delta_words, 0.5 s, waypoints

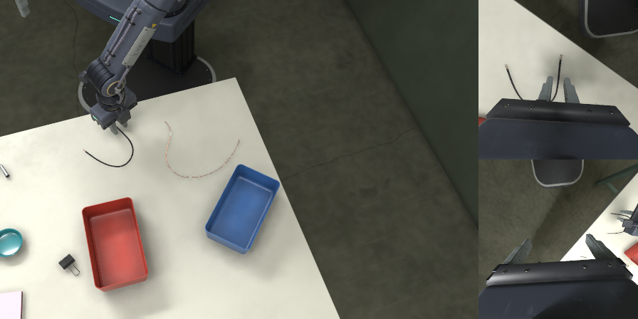R -465 938 859, 0 100 0, 85 0 -52, 110. L -216 1198 682, 0 100 0, 69 0 73, 22. Camera 1221, 8 89 44, 100 -9 0

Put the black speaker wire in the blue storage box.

R right 0 tipaway 0 L down 15
